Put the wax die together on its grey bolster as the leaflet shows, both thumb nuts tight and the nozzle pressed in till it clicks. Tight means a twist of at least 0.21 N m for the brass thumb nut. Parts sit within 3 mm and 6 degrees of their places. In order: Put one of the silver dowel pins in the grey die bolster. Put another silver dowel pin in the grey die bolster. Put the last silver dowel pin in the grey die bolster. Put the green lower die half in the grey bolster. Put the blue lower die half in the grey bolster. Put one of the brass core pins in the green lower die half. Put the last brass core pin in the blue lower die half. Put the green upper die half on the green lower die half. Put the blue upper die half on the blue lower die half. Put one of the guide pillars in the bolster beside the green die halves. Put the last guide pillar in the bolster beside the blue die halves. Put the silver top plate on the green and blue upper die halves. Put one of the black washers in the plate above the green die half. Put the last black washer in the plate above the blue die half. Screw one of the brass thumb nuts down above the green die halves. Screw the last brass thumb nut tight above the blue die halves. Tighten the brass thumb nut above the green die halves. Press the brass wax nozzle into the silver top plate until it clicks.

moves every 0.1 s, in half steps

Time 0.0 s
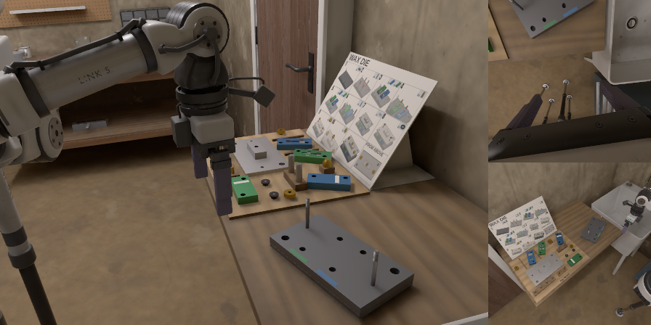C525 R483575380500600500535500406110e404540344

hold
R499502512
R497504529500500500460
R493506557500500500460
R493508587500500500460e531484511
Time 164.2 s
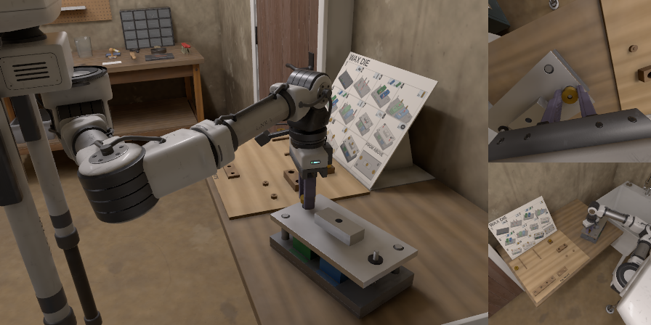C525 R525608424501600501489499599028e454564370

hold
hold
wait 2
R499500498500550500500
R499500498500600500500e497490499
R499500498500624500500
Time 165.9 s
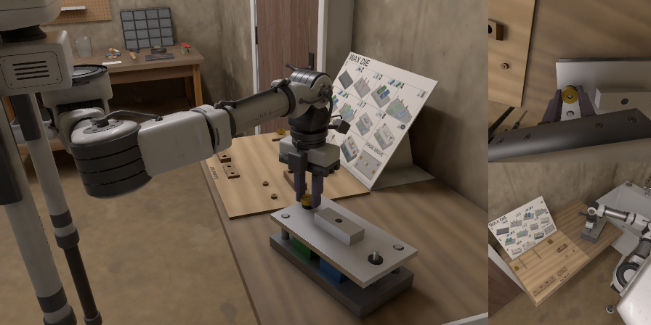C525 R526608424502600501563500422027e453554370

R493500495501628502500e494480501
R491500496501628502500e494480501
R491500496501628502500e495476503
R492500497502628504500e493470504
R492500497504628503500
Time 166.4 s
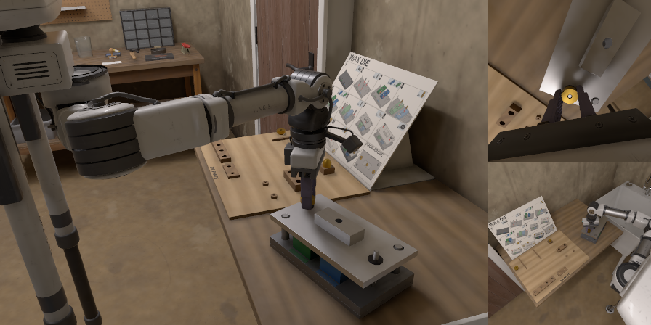C525 R526608424502600500457501410027e452548371

R492500497503628501500e493474504
R493500499503628501500
R493500499503628501500e492468506
R493500499503628501500
R493500499501628502500e494464510
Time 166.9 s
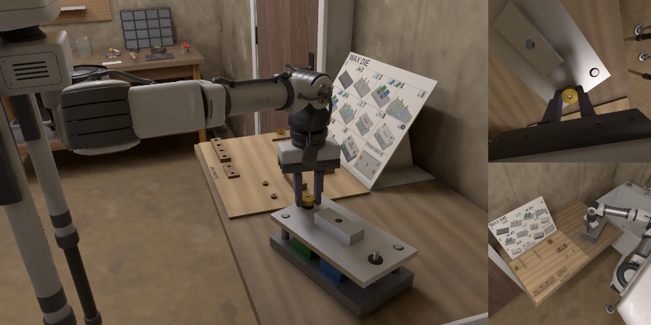C525 R526608423501600500400501501027e451541373

R496500500501618502500
R496500500500576500500
R496500500500532500500
hold
hold
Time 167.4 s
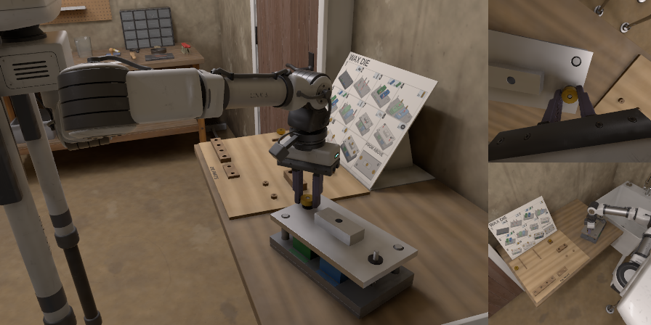C525 R526608423501600500416501554027e451536374

R496500500501500502514
R496500500501500502510
hold
hold
hold
hold
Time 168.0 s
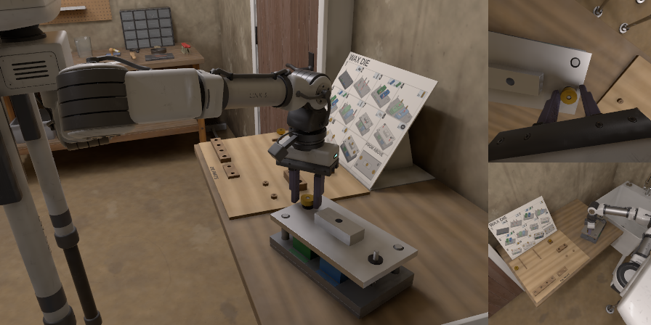C525 R525608423500600500416500554037e450536374

R502500499500492500500
R500500500500452500500e498506496
R500500500500406500500
R500500500500380500500
R500500500500374500500e503534489
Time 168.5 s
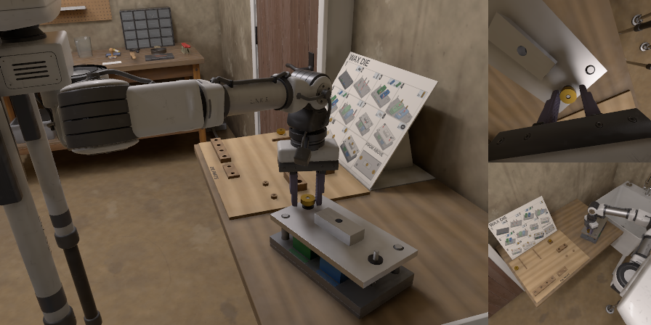C525 R525608423501600501400501491037e451541373

R500500500499374498500
R501500502499374498500e504526494
R500502500498374501500
R500500500498374501500e505522497
R500500500498374501500
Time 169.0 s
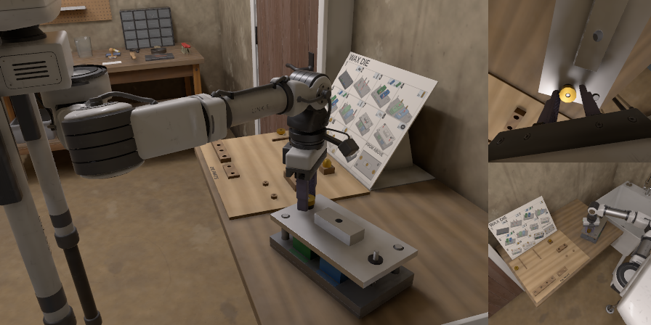C525 R525608423501600500465501406037e452548371

R500500500500374500500e505526497
R501500502500374500500
R500500500498374501500e503522496
R500500500498374501500e504518498
R500500500500374500500
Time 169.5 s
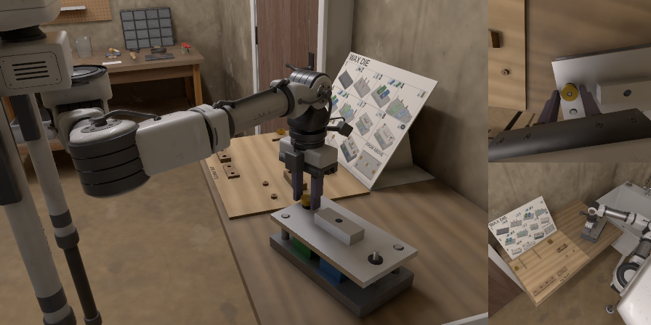C525 R525608423500600500570500428037e453554370

R500500500500374500500e501518497
R500500500499374498500
R500500500497374499500e502512499
R500502500498374501500
R500500500498374501500e505512502
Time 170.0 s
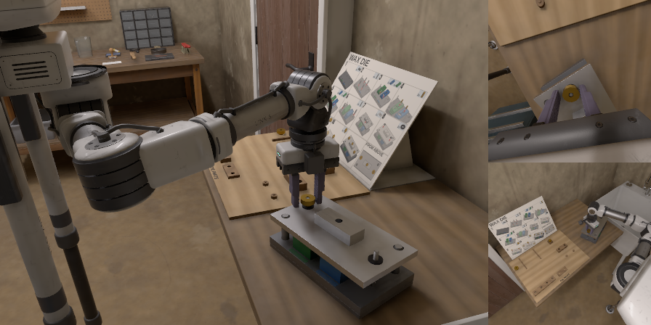C525 R525608423500600500595500532037e453559370

R500500500500374500500
R500498500500374500500e499510498
R500500500500374500500
R500502500500374500500e503510501
R501502502500384500463
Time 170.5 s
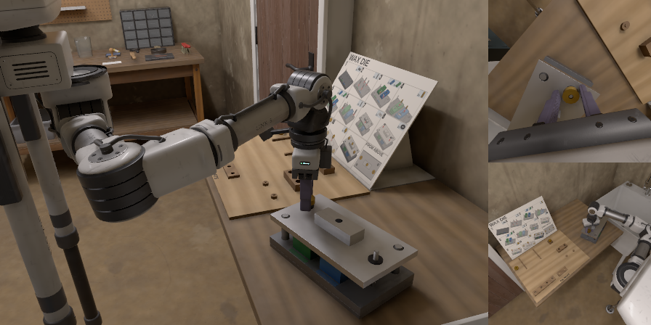C525 R525608423500600501512499599037e454563370

R500500500499424498500
hold
hold
hold
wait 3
R499500498500550500500e501490502
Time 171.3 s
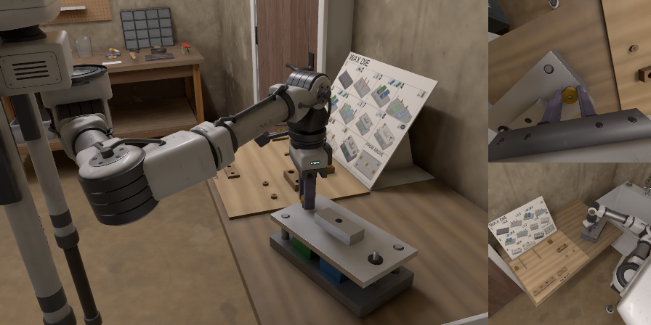C525 R525608424501600501489499599028e454564370

R499500498500600500500
R499500498501626502500e497486499
R499500498501628502500
R500500496500628500500e498482501
R498500496500628500500
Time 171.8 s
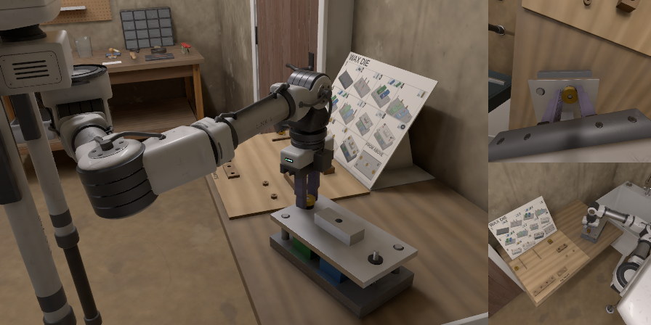C525 R525608424501600501578499563027e454561370

R497500495500628500500e496480500
R497500495500628500500
R495500496501628502500e493476499
R495500496501628502500
R495500494501628502500e493480499
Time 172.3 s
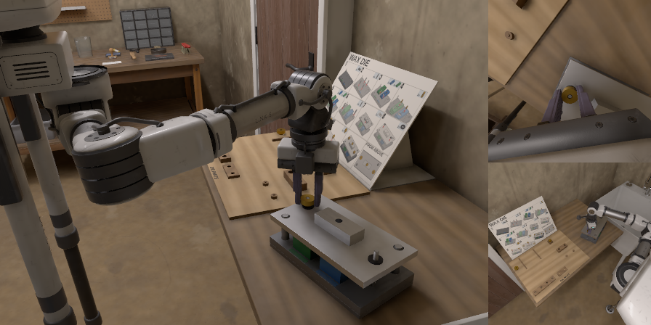C525 R526608424502600501590499457027e453557370

R493500495501630502500e493480499
R493500495501630502500e494476501
R493500495501628502500e494476501
R491500496502628504500e495476503
R492500497502628504500e495476503
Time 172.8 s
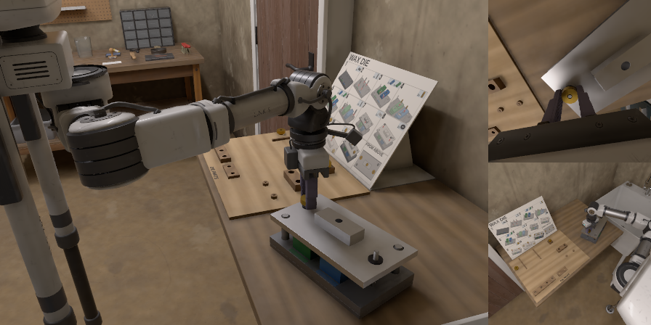C525 R526608424502600500500500400027e452551371

R492500497502628504500
R492500497503628501500e496474505
R492500497503628501500
R493500499503628501500e494470505
R493500499503628501500
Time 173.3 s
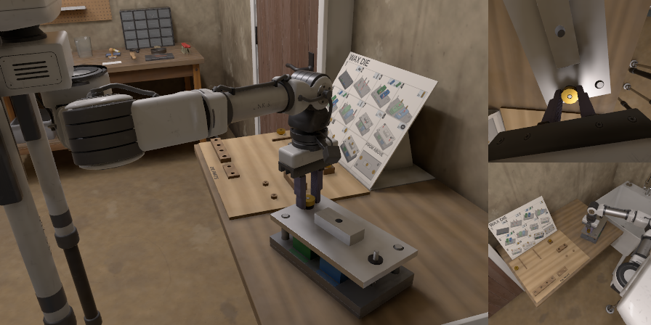C525 R526608423501600500410501457027e452545372

R493500499503628501500e493466508
R493500499503628501500
R496500500503620501500e494466510
R496500500501578502500
R496500500500532500500
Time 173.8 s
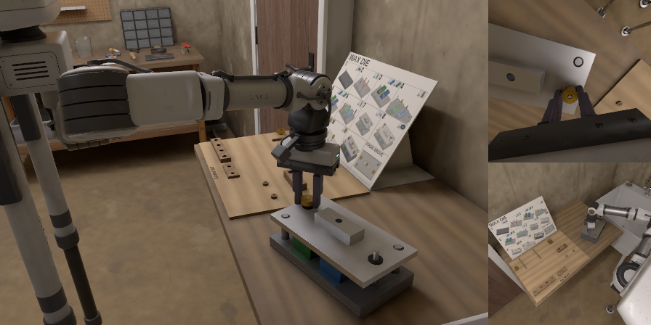C525 R526609423501600500414501552027e451537374

hold
hold
R496500500501502502514
R496500500501502502510
hold
hold
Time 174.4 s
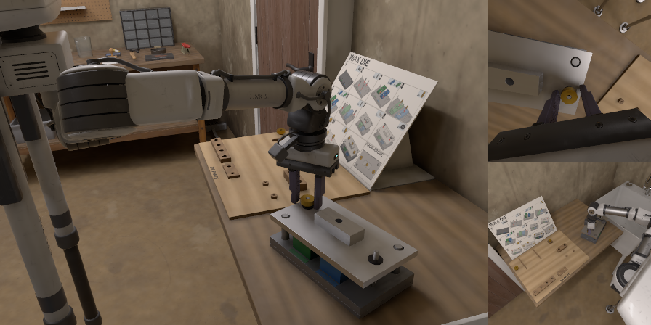C525 R525609423501600501416500554041e450537374

R500500500500492500500
R502500499500450500500
R500500500500404500500e503526492
R500500500500380500500
R500500500499376498500e505530493
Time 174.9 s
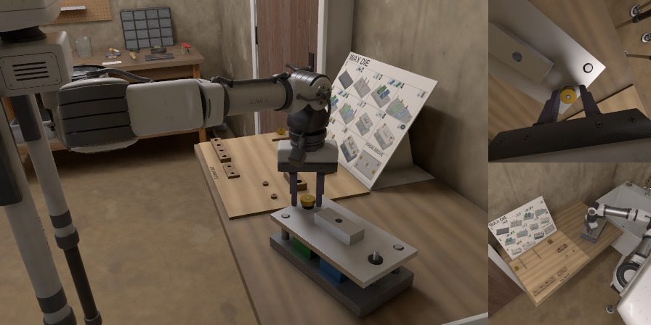C525 R525608423501600501400501501037e451542373

R500500500498374501500
R500500500498374501500e504524494
R501500502500374500500
R500500500500374500500e504526495
R500502500500374500500
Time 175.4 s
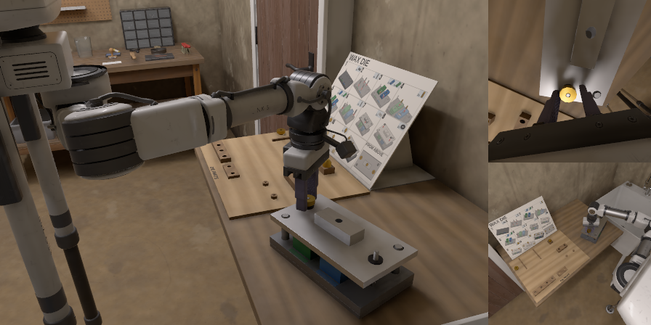C525 R525608423501600501455501410037e452549371

R500500500497374499500e503522496
R500500500497374499500
R500500500498374501500e504518498
R501500502500374500500
R500500500500374500500e504516500
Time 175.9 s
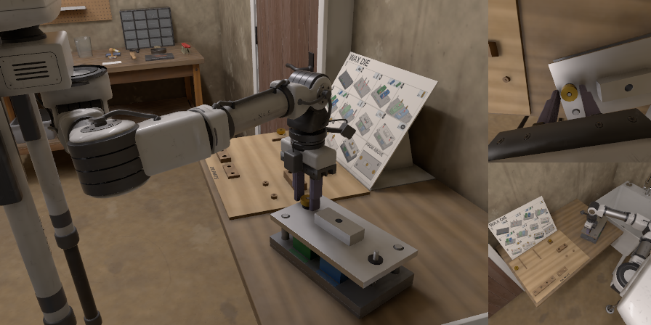C525 R525608423501600501562500421037e453555370

R500500500500374500500
R500500500498374501500e504516500
R500502500498374501500
R500500500499376498500e503510501
R500500500500376500500
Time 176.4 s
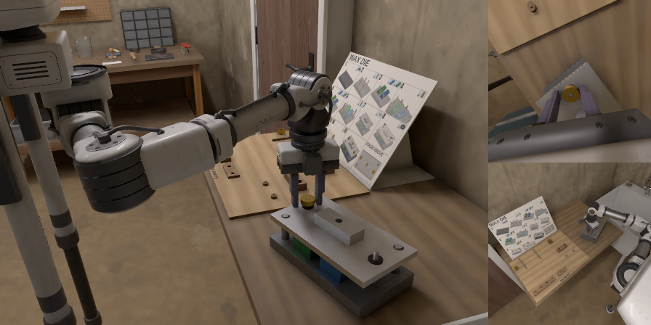C525 R525609423501600501598499521037e453560370

R500498500500374500500e503510501
R500500500500374500500
R500500500499374498500e503512501
R500500500499374498500
R500500500497382499463e503508501
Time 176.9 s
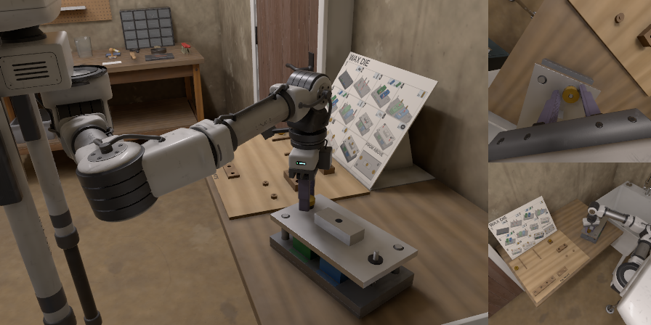C525 R525608423501600501523499597037e454563370

R500502500500424500500
R500500500500470500500
R500500500
hold
hold
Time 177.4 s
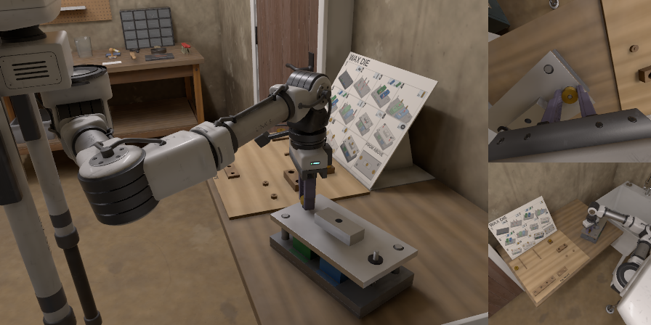C525 R525608424501600501489499599028e454564370

hold
hold
R500500500500550500500e501490502
R499500498500600500500
R499500498500624500500e497488499
R501500497500626500500
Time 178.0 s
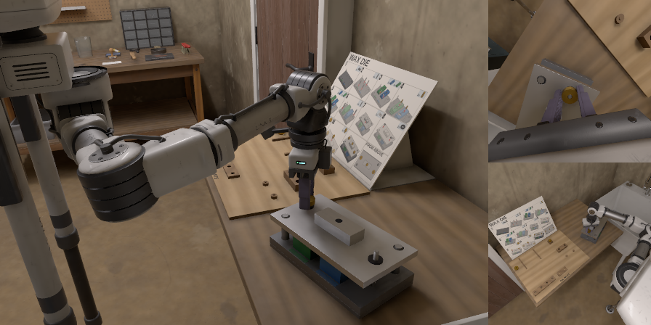C525 R525608424501600500543499590028e454563370

R500500496500626500500e498482501
R498500496501628502500
R498500496501628502500e495482498
R497500495500628500500
R495500496500626500500e492482497
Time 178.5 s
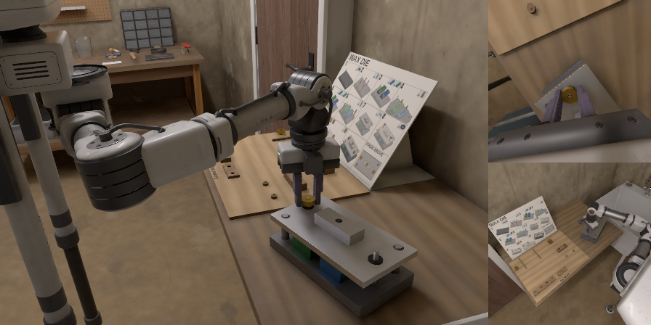C525 R526608424501600501600499500027e454559370

R495500496501626502500e493478499
R495500494501628502500
R495500494501628502500e493480499
R493500495501628502500e493480499
R493500495501628502500e494478501
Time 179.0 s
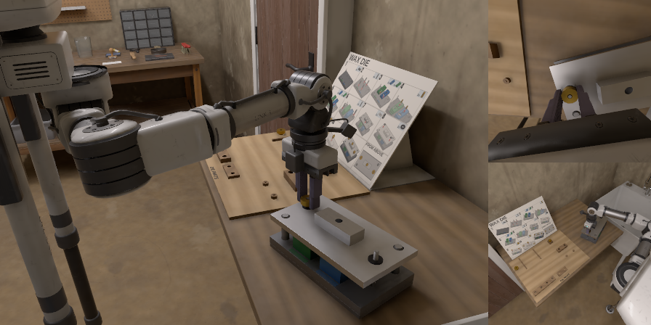C525 R526609424502600501543500410027e453554370

R491500496501628502500e494478501
R492500497501626502500e491476500
R492500497504626503500
R492500497504626503500e495478503
R492500497503628501500
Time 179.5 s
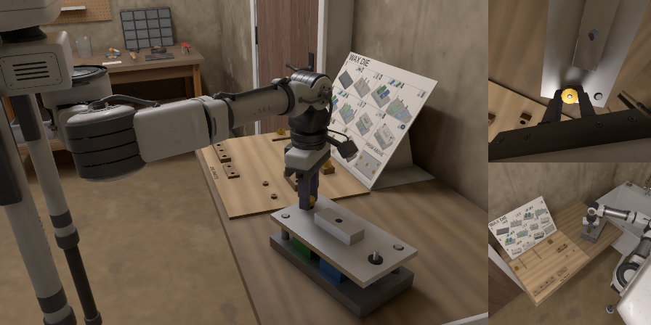C525 R526609423502600500437501422027e452548371

R493500499501628502500e494468505
R493500499503626501500
R493500499503626501500e493466508
R493500499503628501500
R496500500501620502500e496468509
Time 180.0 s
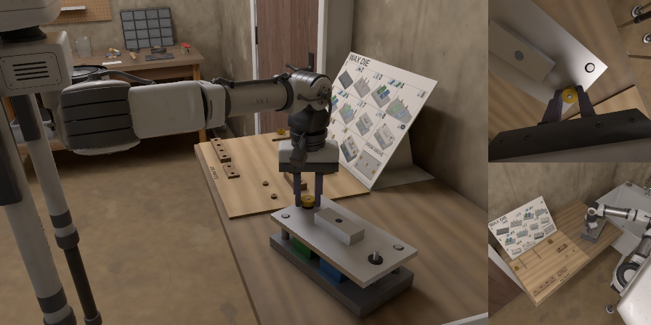C525 R526609423501600500403501523027e451541373

R496500500501576502500
R496500500501530502500
hold
hold
R496500500501500502514
R496500500501500502513
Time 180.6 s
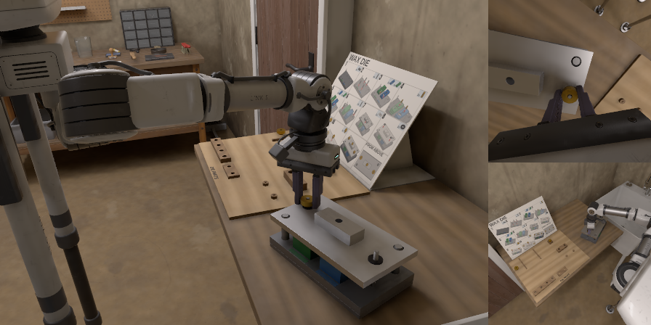C525 R526609423501600500416501554027e451538374

hold
R497500499
R500498500
R500486500
R501472502
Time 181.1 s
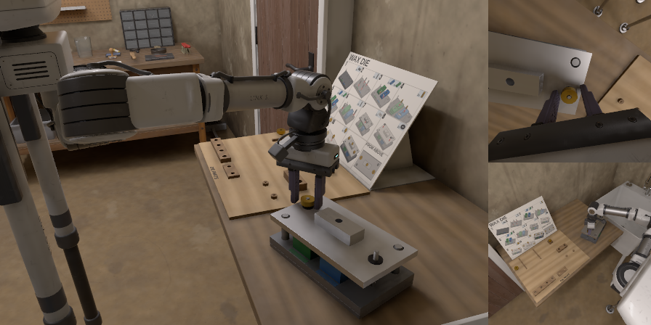C525 R525608423500600500416500554040e451538374

R501462511500496500500
R500460527500488500500
R498466557500472500500e529510512
R498476584500458500500e546520519
R499486604500450500500
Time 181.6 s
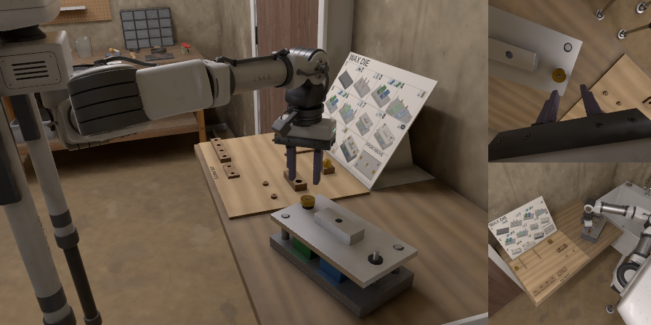C525 R525599434501600501408500538040e456538377

R498492611500448500500
R496498615500446500500
R496500615500444500500e567506556
R497500614500444500500e566502563
R497500614500444500506e565504570
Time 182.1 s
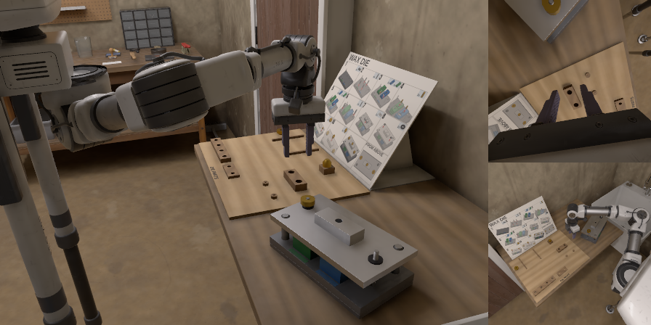C525 R525598463500600500400500490040e473539390

R496500615500444500500e562508574
R496500615500444500500e560512577
R496500615502444499500e556510584
R497500614502446499500e551512586
R497500614500446500500e545510594
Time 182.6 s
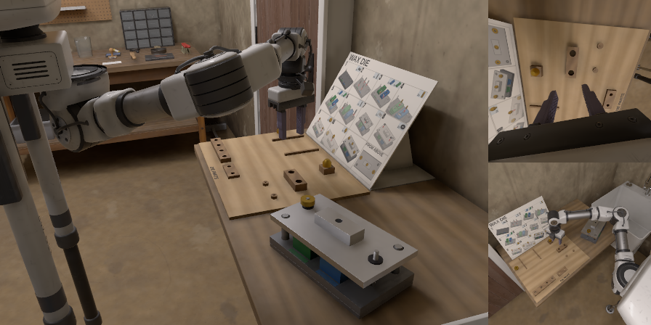C525 R525598493500600501417501444046e489542411

R496500615500444500500e541510598
R496500616500444500500e536512601
R496500615502444499500e529514602
R496502615502446499500e522514605
R497500614501446497500e514510607
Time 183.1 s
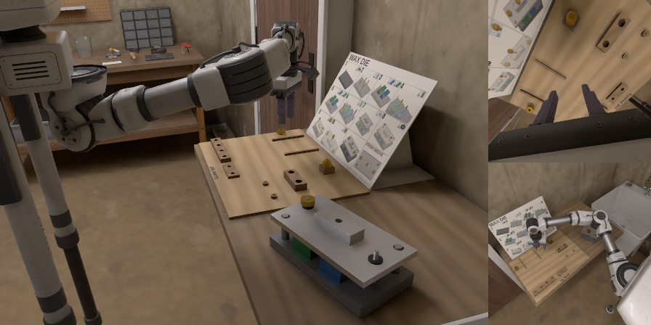C525 R525598520500600501451500413046e498545437

R497500614499444498500e507512611
R497502614500444500500e501516612
R496508612500446500500e494518611
R497516609502448499500e487520607
R496528603502450499500e483526603
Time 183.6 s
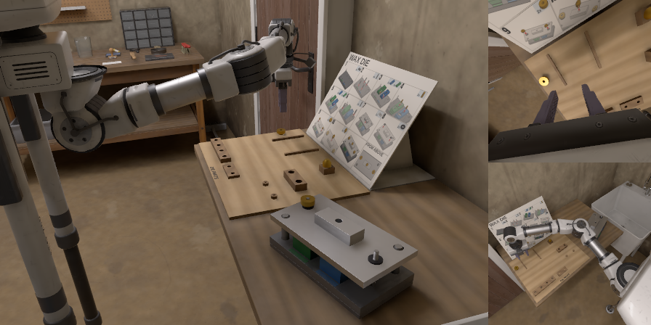C525 R524599552500600500502500400046e498549466

R498542593502456499500e480532593
R499562572501464497500e483536576
R500574552501474497500
R499564530502486499500
R500546513502494499500
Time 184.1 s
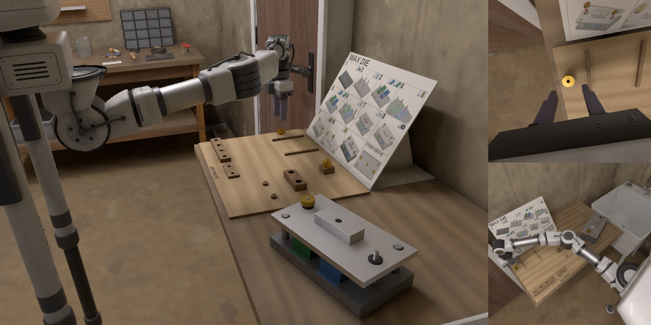C525 R524614569500600500531500405046e494559484

R501524502
hold
hold
hold
R503512501
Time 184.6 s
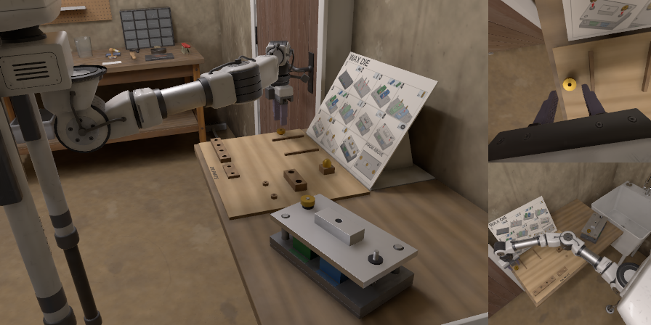C525 R524617569500600501532501405046e494560484

R505524502499502503500
R504530500
R502530499
R500530500
R500532500e500510500
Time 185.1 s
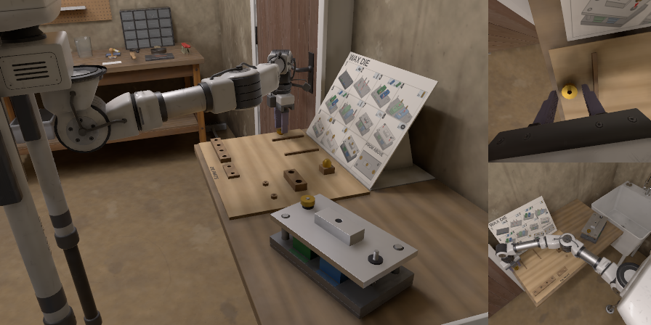C525 R525625569499600500531501405046e494564485

R500522500
hold
hold
R500500500500500500460
R501500502500500500460
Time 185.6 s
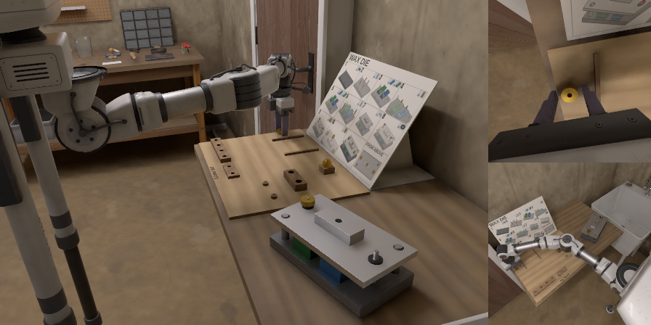C525 R525627569499600501531501405046e494565485

R500500500500500500460
R500500500500500500460
hold
hold
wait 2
R500486500
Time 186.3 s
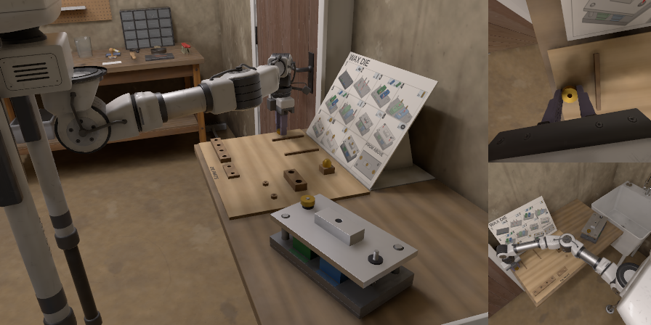C525 R525627569499600500531501405027e494565485

R500468500
R501440497500498500500
R503420492500496500500
R503408480500492500500e503450483
R505408466500488500500e507448470
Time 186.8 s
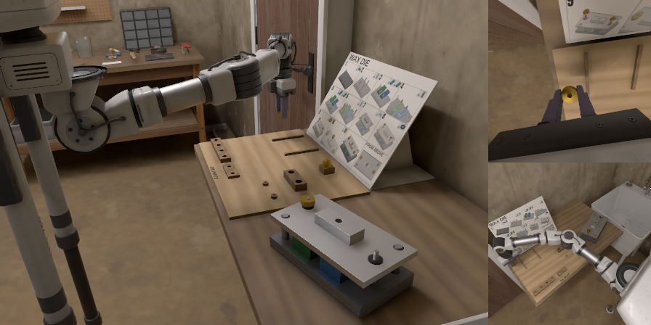C525 R525611568499600501534501406027e494558483

R508414444500478500500e513452446
R511428425498470501500e516462431
R515448407498464501500e519472410
R516466395498458501500e519486396
R516484386501454502500e517494388
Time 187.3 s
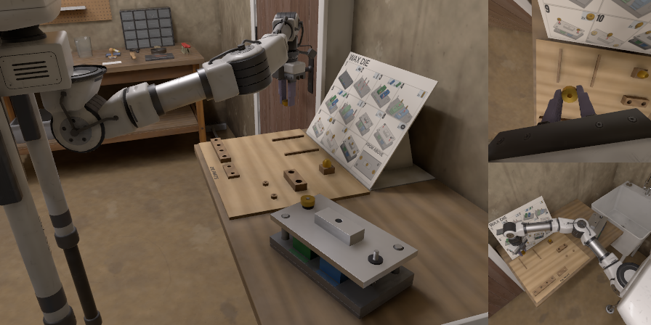C525 R528594545500600501561500421027e498549463

R516496382499454503500e511502385
R517500379498454501500e504506385
R518502381498452501500e498510391
R518502381500452500500e491506395
R516500382500452500500e485510395
